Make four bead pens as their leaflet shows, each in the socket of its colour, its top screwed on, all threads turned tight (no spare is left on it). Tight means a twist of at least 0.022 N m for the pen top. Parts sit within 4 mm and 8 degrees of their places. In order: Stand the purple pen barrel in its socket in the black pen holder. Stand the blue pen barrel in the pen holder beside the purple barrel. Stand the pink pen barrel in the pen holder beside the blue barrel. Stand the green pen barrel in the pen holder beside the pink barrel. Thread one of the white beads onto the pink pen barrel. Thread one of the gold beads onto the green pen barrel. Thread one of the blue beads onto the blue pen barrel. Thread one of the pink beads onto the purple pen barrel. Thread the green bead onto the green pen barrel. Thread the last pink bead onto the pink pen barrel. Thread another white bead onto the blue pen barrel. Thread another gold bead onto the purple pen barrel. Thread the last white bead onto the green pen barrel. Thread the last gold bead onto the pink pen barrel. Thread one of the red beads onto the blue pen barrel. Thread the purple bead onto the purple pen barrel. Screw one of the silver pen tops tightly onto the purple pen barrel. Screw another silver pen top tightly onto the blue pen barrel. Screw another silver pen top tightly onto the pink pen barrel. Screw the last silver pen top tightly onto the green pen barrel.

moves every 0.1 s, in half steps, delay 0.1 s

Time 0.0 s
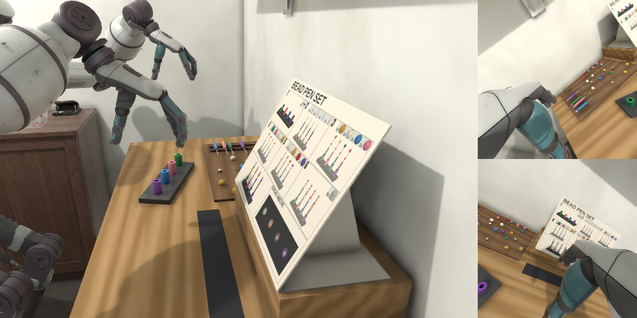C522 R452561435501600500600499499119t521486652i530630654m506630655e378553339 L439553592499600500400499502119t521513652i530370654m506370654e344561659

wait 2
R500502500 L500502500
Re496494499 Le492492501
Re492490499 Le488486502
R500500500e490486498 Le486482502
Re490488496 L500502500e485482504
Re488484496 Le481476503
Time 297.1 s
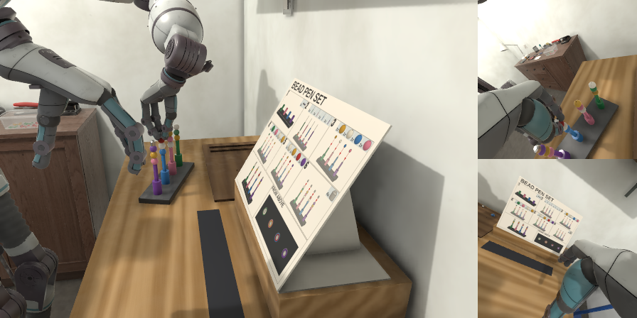C522 R446549372501600500600499499119t521486652i530630654m506630655e341475289 L445578493498600499580501441000t521452652i534430654m508436653e432480569

Li498509497m501499501
L500500502502502498500t501492498i499508498
Lt501494498m501497502
hold
hold
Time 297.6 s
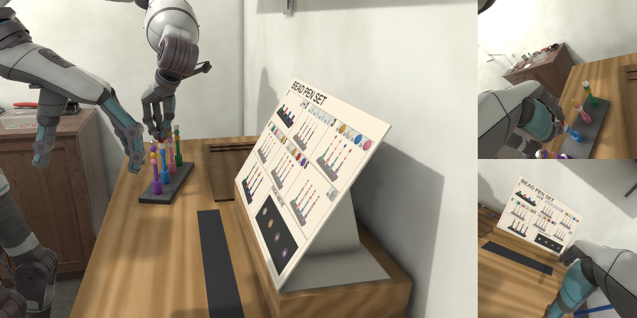C522 R446549373501600500600499499119t521486652i530630654m506630655e341475289 L445578493499600500577501436000t521452652i535431655m509436653e433479568

Lt501496499i498506498m500498501
L502500500500498500500t500498499i499502499m500499500
L500500500500496500500t500501500i500499500
L500500500500496500500
Li500499500m500498500
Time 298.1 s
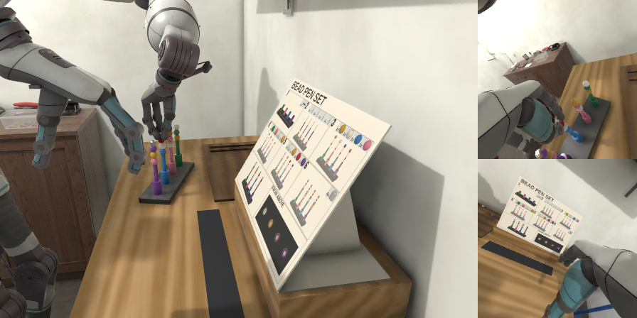C522 R446549373501600500600499499119t521486652i530630654m506630655e341475289 L445578493499600500578501438001t521454653i535429655m509436653e433480568

L500500500500492500500t500501500i500499500e500494502
L500500502500466500500t500503500i500497500m500496501e491502515
L502500502500434500500t500507500i500493499m500489501
L501502504500410500500t500508501i500491499m500484501e467518553
L501502504498398500500i499493499m501484501
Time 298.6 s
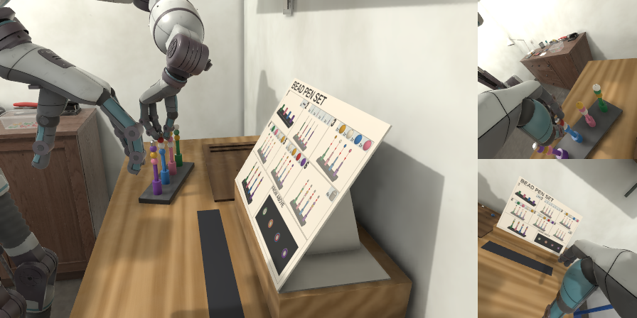C522 R446549372501600500600499499119t521486652i530630654m506630655e341475289 L445578493499600501597501474016t521460653i535422654m509425654e429481574

L501500504498394500500i499498500m500494500e447512578
L499500504498392500500i499502500m500501500
L500498502498390500500m500504500e431504588
L497498504498390500500
L497498504496392499500e419494586
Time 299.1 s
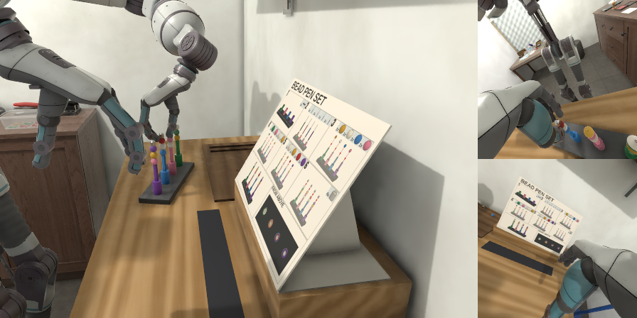C522 R446549373501600500600499499119t521486652i530630654m506630655e341475289 L445578494499600502576499565022t521463653i534421654m509421654e414483594

L497500504496394499500
L498498502496406499500e428486565
L496498499496420497500
L498498500496428497500
L498500500496434497500e463480530
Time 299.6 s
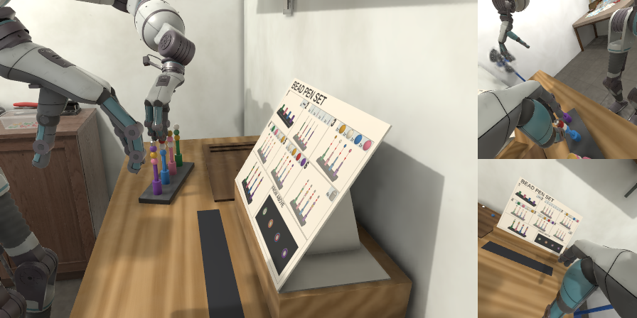C522 R446549373501600500600499499119t521486652i530630654m506630655e341475289 L445578494499600501505499600022t521463654i534421654m509421654e398479609

L496500499498440498500
L496498499498444498500e466510523
L496500499498444500500e453546525
L496502499498444500500e452558522
L498498500500442498500
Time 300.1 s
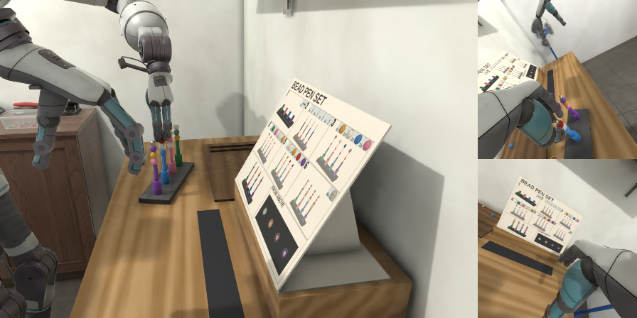C522 R446549373501600500600499499119t521486652i530630654m506630655e341475289 L444579494497600500454499589022t521463654i534421654m509421654e389484615

L498500500501440496500
L498500498501434496500
L501500496500428498500
L501498496500422498500
L501498496501420496500e523556469
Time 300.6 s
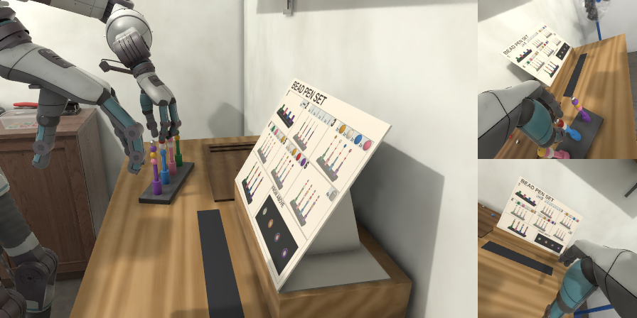C522 R446549373501600500600499499119t521486652i530630654m506630655e341475289 L444579494497600500411498546022t521463654i534421654m509421654e385497614

L499500496503420496500
L501500496503444496500
hold
L500498500
hold
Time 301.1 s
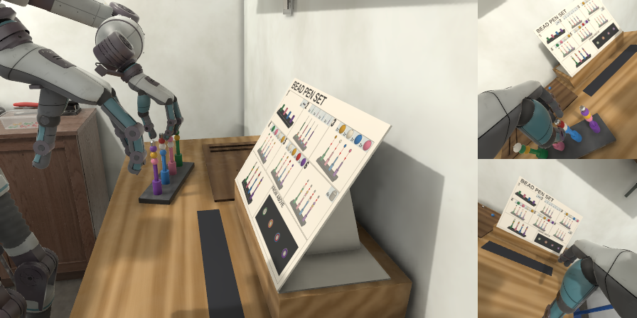C522 R446549372501600500600499499119t521486652i530630654m506630655e341475289 L444578493499600500400499509022t521463654i534421654m509421654e390505608

hold
L500500500500498500500
L500500498500500500500t500497499i500502500m500502500
Lt500494499i500504500m500505500
L500500500500502500500t500495500
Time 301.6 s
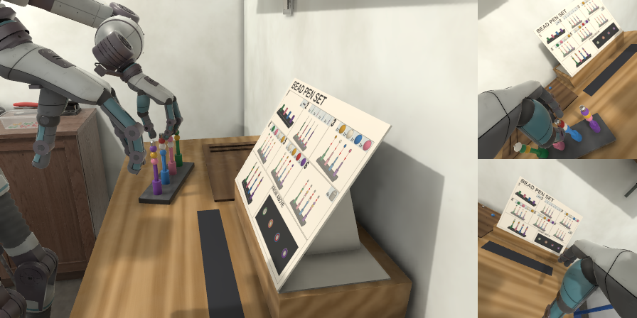C522 R446549373501600500600499499119t521486652i530630654m506630655e341475289 L444578493499600500400499509017t521460653i534423654m509423654e390505608

L500500500500504500500i500504500m500505500
Lt500497500i500504500m500505500
L500500500500504500500t500496500i500504500m500505500
L500502500500514500500t500496500i500504500m500505500
L500502502500544500500t500499500i500504500m500505500e480464525
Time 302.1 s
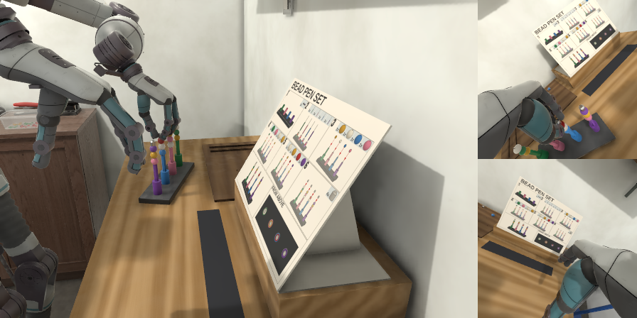C522 R446549373501600500600499499119t521486652i530630654m506630655e341475289 L444578493499600500401499515005t521455653i534429655m509431655e389504609

L502500502500568500500t500499500i500501500m500501500
L501498504498578502500t500494498i499502499m500500499
L500500502498578502500t501489496i499504498m500501498e486444524
L502500502498574502500t501488496i499506498m500502499
L504498501498564502500t500491497
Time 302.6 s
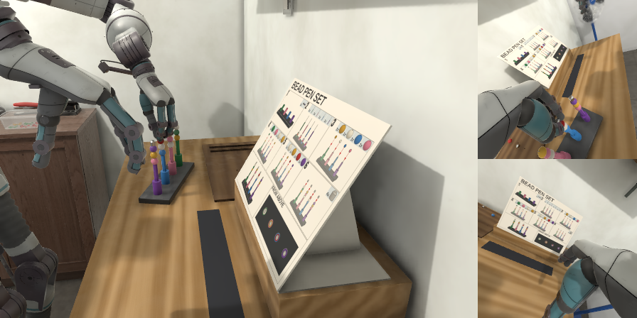C522 R446549373501600500600499499119t521486652i530630654m506630655e341475289 L444579494500600501430499572001t522452652i534429655m509434653e385491615

L504498501498558502500i498507497m500502499
L502498500498558502500i498508497
L500498500498558502500t500491498e535452485
L502498498498556502500
L504498499500554502500
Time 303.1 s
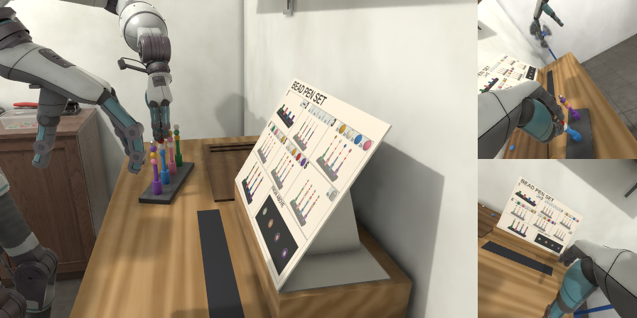C522 R446549373501600500600499499119t521486652i530630654m506630655e341475289 L444579494500600500475500597000t522452653i534429654m509434653e392481613

L502498498499556504500
L500498498500566502500e524542478
L500498498500578502500e526568468
L500500500502588502500
L501498496502598502500
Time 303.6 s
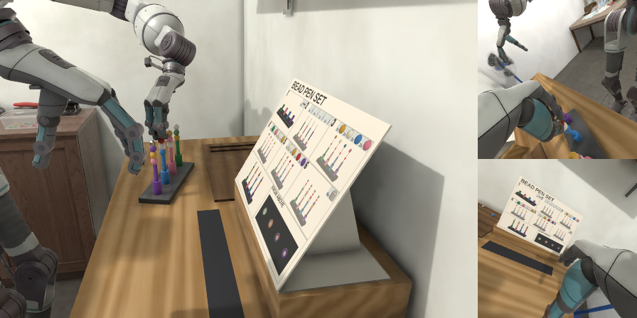C522 R446549373501600500600499499119t521486652i530630654m506630655e341475289 L445578495500600500537500593000t522452653i534429654m509435652e399490606

L501500494502606502500
L501500494502608502500t500490497i498507498m500502500e585508417
L501498494502606502500
L499498496504596501500e570494422
L498498498504574501500
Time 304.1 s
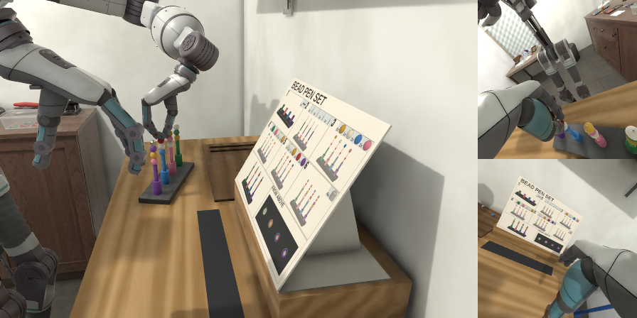C522 R446549373500600500600500499119t521486652i530630654m506630655e341475289 L445578493499600498596501526000t524451653i534428655m509438652e418492587

L498498500504540501500
hold
hold
hold
hold
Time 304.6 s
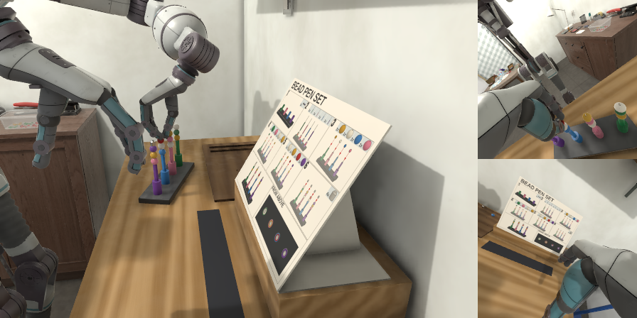C522 R446549373501600500600499499119t521486652i530630654m506630655e341475289 L445578494499600500600501509000t524451653i534428655m508439652e421492583

Lt497491496i498509497m500498501
L500500500500510500500
L500500498500534500500
L498500498500560500500e531488459
L499498496500576498500
L499498496500580498500
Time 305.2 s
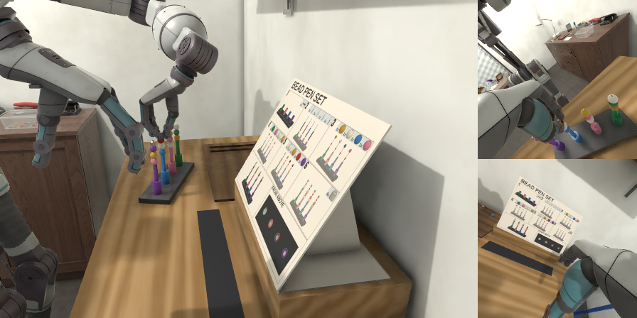C522 R446549373501600500600499499119t521486652i530630654m506630655e341475289 L445578493499600499598501480000t524450652i534428655m508439651e426490576

L496500497502576500500t499492498i499508498m500499501e529484458
L498498500502560500500
L498498500502532500500
Lt499491497i498509497
L498500500500502498500
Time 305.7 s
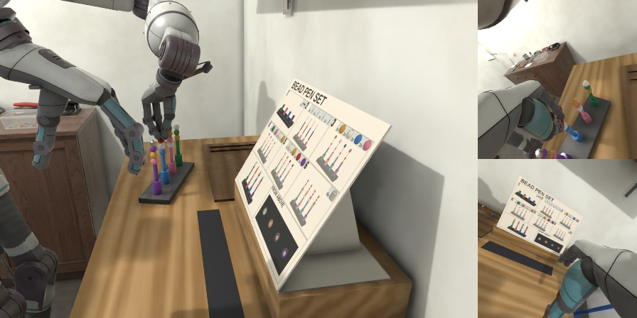C522 R446549373501600500600499499119t521486652i530630654m506630655e341475289 L445578493498600500577501436000t524449652i535428656m508440651e430488570

hold
hold
L500500502500478500500
L500500502500458500500
L502500502500448500500
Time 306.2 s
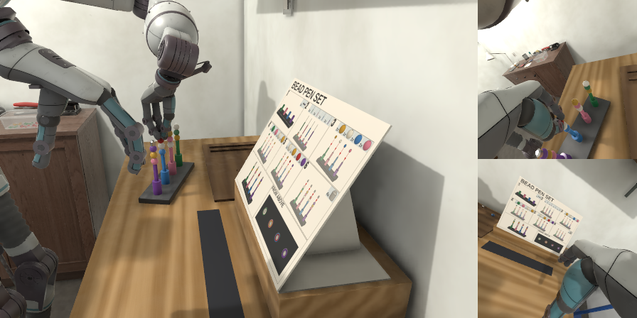C522 R446549372501600500600499499119t521486652i530630654m506630655e341475289 L445578493499600500583501444000t524449652i535428655m508440651e429489572

L500500502500450502500e484506524
L500500502500468502500m501500500
hold
hold
hold
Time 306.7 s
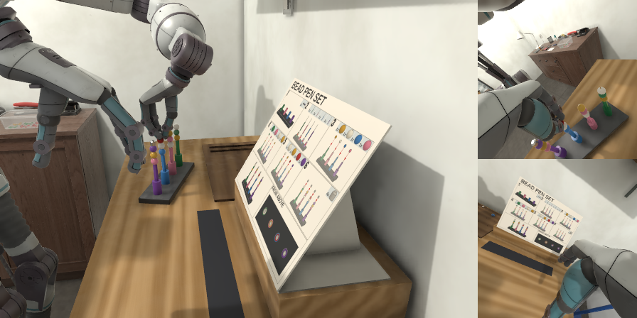C522 R446549373501600500600499499119t521486652i530630654m506630655e341475289 L445578493499600501595501470000t523449652i535428655m509440651e427490575

L500500500
Lt500494498i498507498
Lt500498499i499502499
L500500500498502500500t500501500i500500499
L500500500500500500500i500499500m500499500
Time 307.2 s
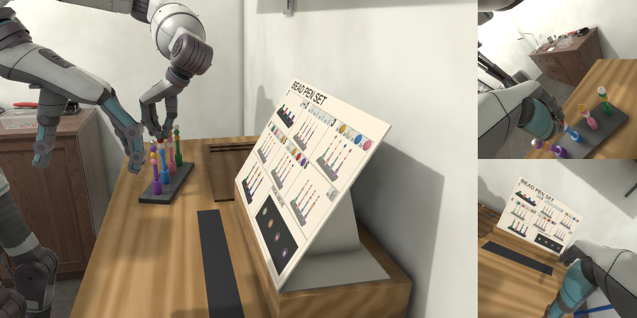C522 R446549373501600500600499499119t521486652i530630654m506630655e341475289 L445578493499600500595501469000t524450652i535427656m509440651e427490575

L500500500500498500500t499501500m500498500
Lm500497501
Lt499503500i499498500m500495501
Lt499507500i499495499m501486502
Lt498511501i499490499m501479503
